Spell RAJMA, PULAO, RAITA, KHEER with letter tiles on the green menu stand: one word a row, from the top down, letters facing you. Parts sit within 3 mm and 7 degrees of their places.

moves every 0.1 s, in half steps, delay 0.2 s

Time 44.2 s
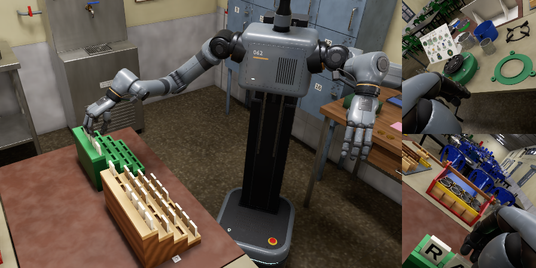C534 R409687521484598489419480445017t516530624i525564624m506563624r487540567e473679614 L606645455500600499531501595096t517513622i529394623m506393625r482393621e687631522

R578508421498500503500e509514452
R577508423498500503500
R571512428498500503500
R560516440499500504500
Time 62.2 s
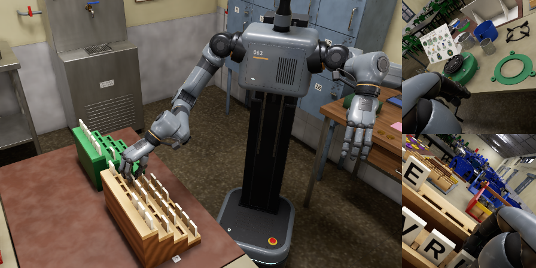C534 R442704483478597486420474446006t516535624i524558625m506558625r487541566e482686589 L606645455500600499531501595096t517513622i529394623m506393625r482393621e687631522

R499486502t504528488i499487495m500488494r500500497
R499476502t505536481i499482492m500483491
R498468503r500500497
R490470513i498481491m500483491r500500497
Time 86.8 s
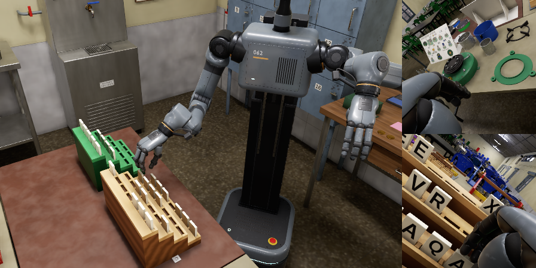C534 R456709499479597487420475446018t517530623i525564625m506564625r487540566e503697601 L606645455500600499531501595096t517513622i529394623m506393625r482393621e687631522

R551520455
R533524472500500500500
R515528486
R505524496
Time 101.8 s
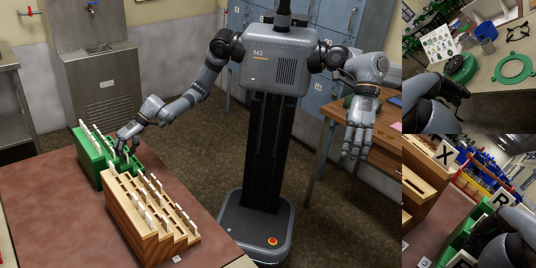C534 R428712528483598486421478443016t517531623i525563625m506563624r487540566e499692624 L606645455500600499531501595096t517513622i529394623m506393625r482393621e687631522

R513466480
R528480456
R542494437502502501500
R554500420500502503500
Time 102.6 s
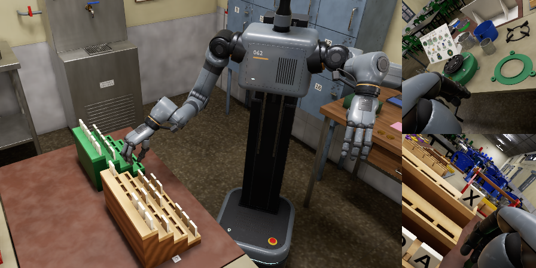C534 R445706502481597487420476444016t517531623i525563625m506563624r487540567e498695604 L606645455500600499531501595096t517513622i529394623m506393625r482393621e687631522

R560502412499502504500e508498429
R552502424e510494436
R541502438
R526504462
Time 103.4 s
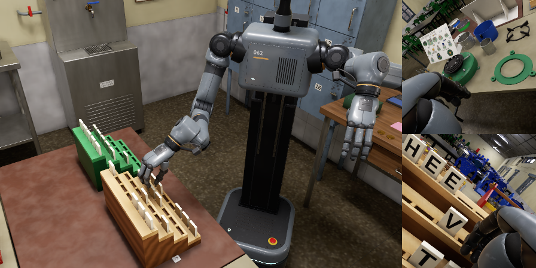C534 R459708480478597487420474446016t517531623i525563625m506563624r487540567e502694584 L606645455500600499531501595096t517513622i529394623m506393625r482393621e687631522

R500500500
hold
hold
R497512500
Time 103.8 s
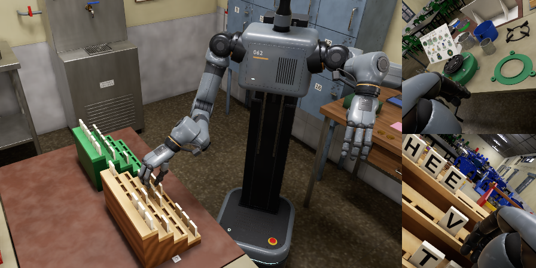C534 R459708480478597487420474446016t517531623i525563625m506563624r487540567e502695584 L606645455500600499531501595096t517513622i529394623m506393625r482393621e687631522

R497526500t500501501i500498500m500498500
R497532500t500503501i500495500m500495500
R500528500t500504500
R500518500t500505500i500495500m500495500
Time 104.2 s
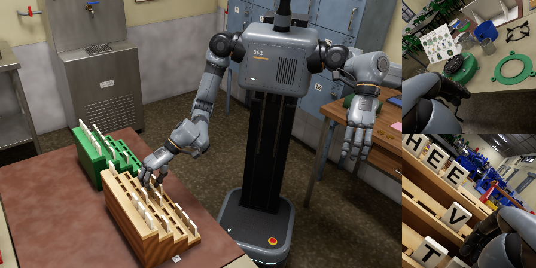C534 R458712480478597487420474446014t517531624i525562625m506561624r487540567e502695585 L606645455500600499531501595096t517513622i529394623m506393625r482393621e687631522

Rt500505500i500495500m500495500
Rt500502500i500495500m500495500
R500498500t500507498i500497499m500497499
R500492500t502521492i499491496m500492495r500500498
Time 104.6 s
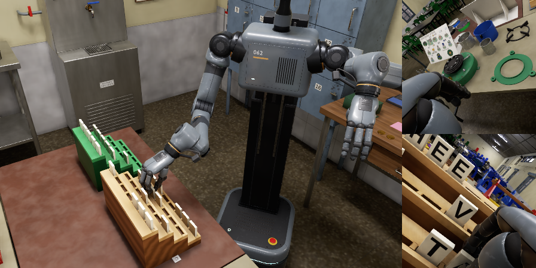C534 R459714480478597487420474446006t517534624i524557625m506556625r487540567e502695586 L606645455500600499531501595096t517513622i529394623m506393625r482393621e687631522

R500480500t505534483i499485492m500486491r500500497
R500460500t506537481i499482492m500483490
R498442503r500500497
R494436511i498481492r500500497
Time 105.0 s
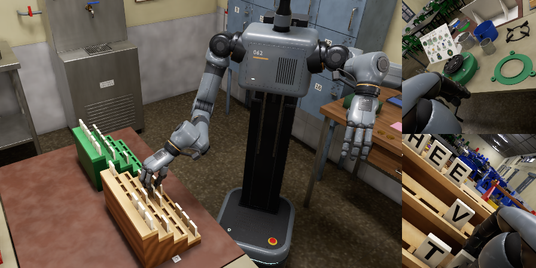C534 R459710480478597487420475446002t517537623i524556624m506556624r487540564e502695584 L606645455500600499531501595096t517513622i529394623m506393625r482393621e687631522

R487440520r500500497e483496502
R472458541500498500500r500500497
R458478563
R449490579500500497500r500501497
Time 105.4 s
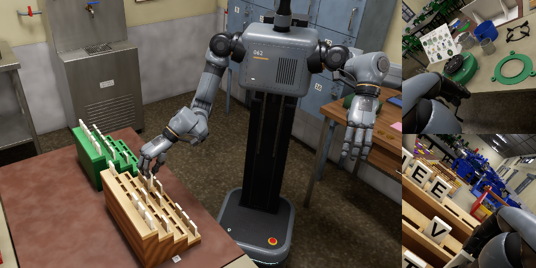C534 R455698485478597486420474446002t516537623i524556625m506555624r487540560e499694585 L606645454500600499531501595096t517513622i529394623m506393625r482393621e687631522

R443496587500500497500
R441498590501498498500
R439498592r500501499
R439498592501500498500
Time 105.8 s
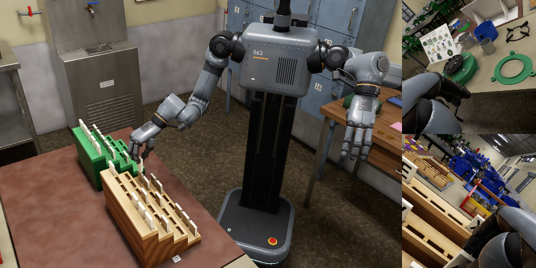C534 R442696506480597486420476445002t516537623i524556625m506555624r487541558e497695600 L606645455500600499531501595096t517513622i529394623m506393625r482393621e687631522

R441498590501500498500
R441498590501498498500e493488570
R442502589e496484566
R451514576501500498500
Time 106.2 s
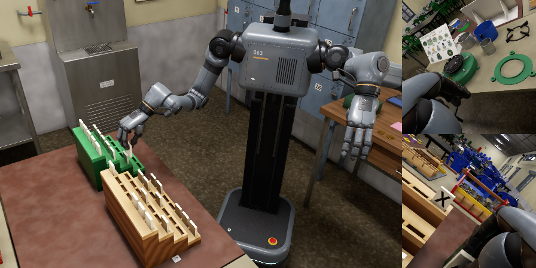C534 R431696524481597487420477444002t516537623i524556625m506555624r487542557e497693615 L606645455500600499531501595096t517513622i529394623m506393625r482393621e687631522

R462528561
R474542538
R487552518500500500500
R495546506
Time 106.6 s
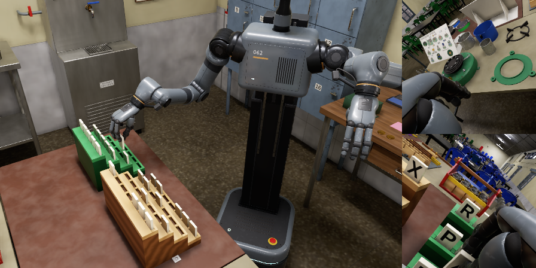C534 R422702537482598487420478443002t516537623i524556625m506555624r487542557e499691625 L606645455500600499531501595096t517513622i529394623m506393625r482393621e687631522

R499534502
R500518500
hold
hold
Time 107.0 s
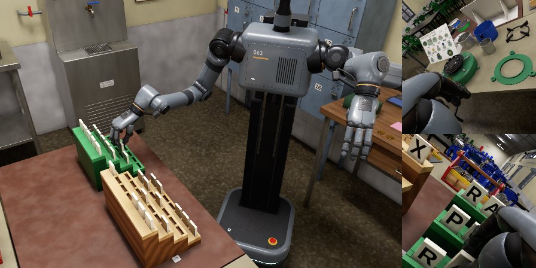C534 R421709538482598487421478443002t516537623i524556625m506555624r487542557e502692626 L606645455500600499531501595096t517513622i529394623m506393625r482393621e687631522

hold
R500504500498500499500
R500508500
R500512500
R500514500
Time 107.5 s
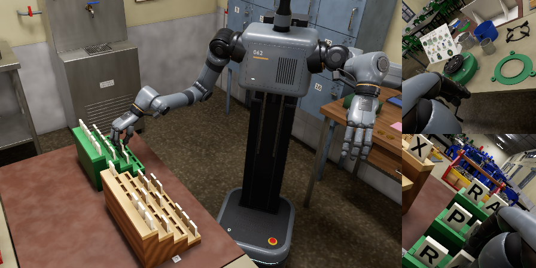C534 R421710538483598486420478444002t516537623i524556625m506555624r487542557e502692626 L606645455500600499531501595096t517513622i529394623m506393625r482393621e687631522

R500518500
R500520500t505528488i499486494m500488494r500501499
R500512500t501510497i500495498m500496498r500501500
R500504500t500499500i500501500m500501500r500499500
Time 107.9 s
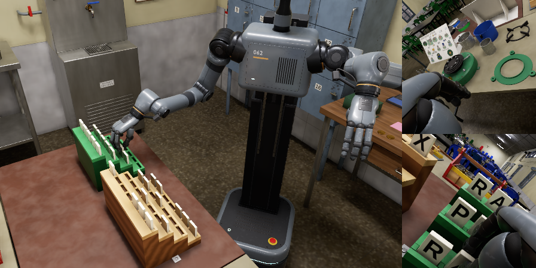C534 R421714538483598486420478444002t517537623i524556625m506555624r486542557e503693626 L606645455500600499531501595096t517513622i529394623m506393625r482393621e687631522

R500502500t500499500i500501500r500499501
Rt500499500i500502500m500502500
Rt500498500i500502500m500502500
Rt500495500i501506500m500506500r500500501
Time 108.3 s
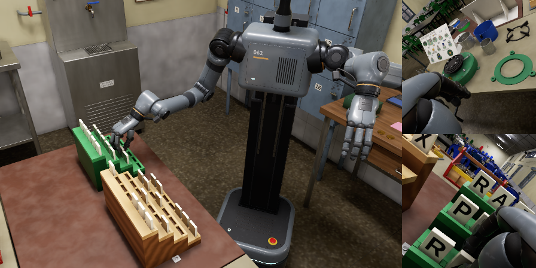C534 R421714538483598486420478444007t517535624i524558625m506557624r487542557e504693626 L606645455500600499531501595096t517513622i529394623m506393625r482393621e687631522

Rr500499505
Rr500499505
Ri500501500r500499506
Rr500500505
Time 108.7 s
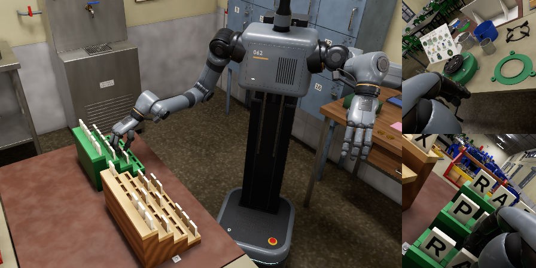C534 R421715538483598486420478444017t516530624i525564625m506563624r487541562e504693626 L606645455500600499531501595096t517513622i529394623m506393625r482393621e687631522

R500498500
R500494500r500500502
R500478500
R501464498
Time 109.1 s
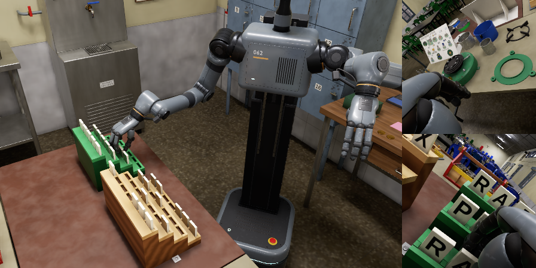C534 R421714538483598486420478444017t516530624i525564625m506563624r487541566e504693626 L606645455500600499531501595096t517513622i529394623m506393625r482393621e687631522

R508462493
R516468482
R533484462
R550498443
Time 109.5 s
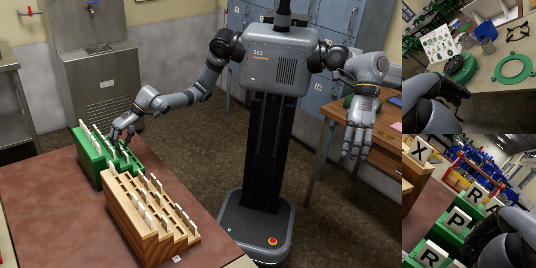C534 R423707536483598486420478444017t516530624i525564625m506563624r487540566e502692624 L606645455500600499531501595096t517513622i529394623m506393625r482393621e687631522

R562506429
R568508421e513516452
R572506416500502503500e514514448
R572508419
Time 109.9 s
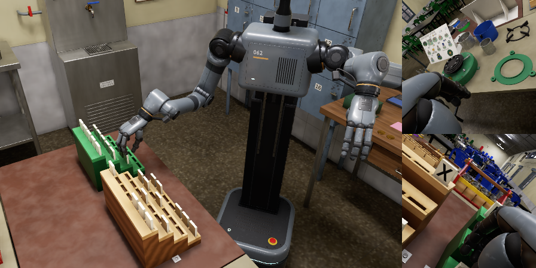C534 R438707519482597486420478444017t516530624i525564625m506563624r487540566e504696615 L606645455500600499531501595096t517513622i529394623m506393625r482393621e687631522

R574508418499500502500
R572508416499500502500e506506445
R572506416e488500449
R571508421e493498445
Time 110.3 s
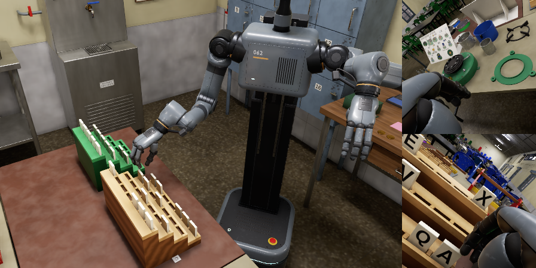C534 R452709503480597486420476445017t516530624i525564625m506563624r487540566e507698603 L606645455500600499531501595096t517513622i529394623m506393625r482393621e687631522

R572508419500500500500e492494440
R574506418499502502500e489490437
R572506419e484484434
R567508423e489482434
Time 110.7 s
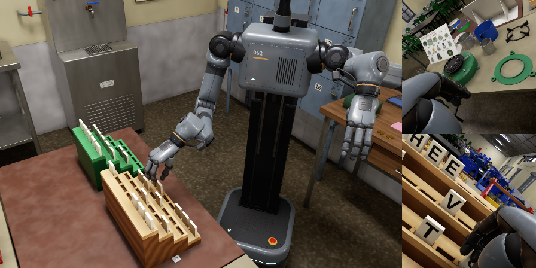C534 R467711485479597486420475446017t516530624i525564625m506563624r487540566e505697590 L606645455500600499531501595096t517513622i529394623m506393625r482393621e687631522

R558508431500500500500e494482438
R548512446e490482450
R532522467500500500500e491488471
R515530484
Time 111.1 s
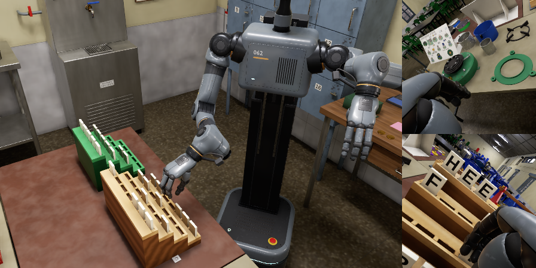C534 R481714468478597487420474446017t516530624i525564625m506563624r487540566e502693576 L606645455500600499531501595096t517513622i529394623m506393625r482393621e687631522

R505526494
R501516498
hold
R500502500
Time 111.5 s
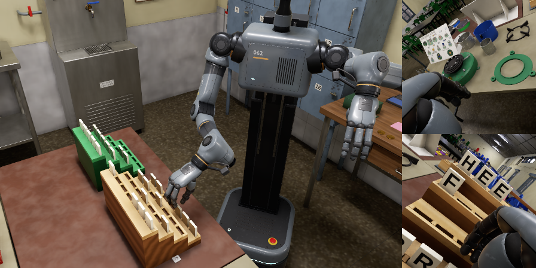C534 R482718467478597487420474446017t516530624i525564625m506563624r487540566e503692575 L606645455500600499531501595096t517513622i529394623m506393625r482393621e687631522

hold
R499500502
hold
hold
R499512502
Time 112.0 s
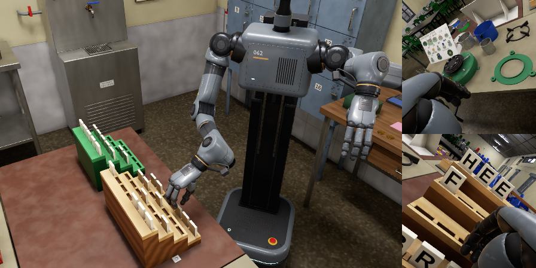C534 R482719467478597487420474446017t516530624i525564625m506563624r487540566e503692575 L606645455500600499531501595096t517513622i529394623m506393625r482393621e687631522

R499526502499498502500t500503500i500497500m500498500
R499530502t500505500i499494500m500496500
R499528502t500505500m500495500
R500518500t500505500i499494500m500495500
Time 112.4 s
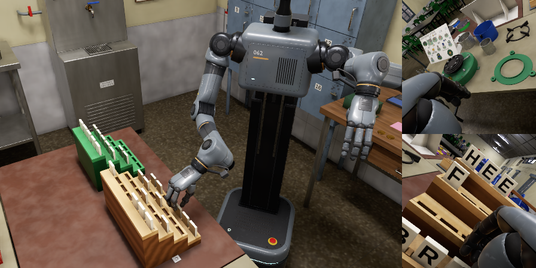C534 R482723467478596486420474446013t517532624i525561625m506562624r487540566e503693576 L606645455500600499531501595096t517513622i529394623m506393625r482393621e687631522

Rt500505500i499494500m500495500
Rt501500500i500497500m500495500
R500498500t501508497i500495498m500497498
R500492500t503523491i499489495m500492495r500500498
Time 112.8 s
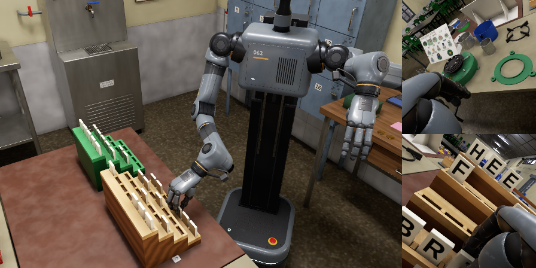C534 R482725467478596486420473446006t516534624i524556626m506557625r487540566e503693577 L606645455500600499531501595096t517513622i529394623m506393625r482393621e687631522

R499480502t505536483i499483492m500487492r500500497
R498464503t506537481i498481491m500485492
R494452505i498480491m500484491r500500497
R484458518r500500497
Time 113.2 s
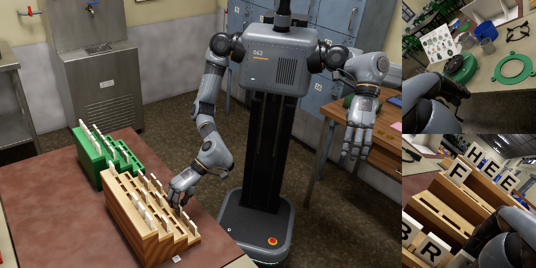C534 R482721468478596486420474446002t516537623i524555625m506556624r487540564e503693577 L606645455500600499531501595096t517513622i529394623m506393625r482393621e687631522

R469468535
R454476555501500498500r500500497e473504547
R442480569
R436482577
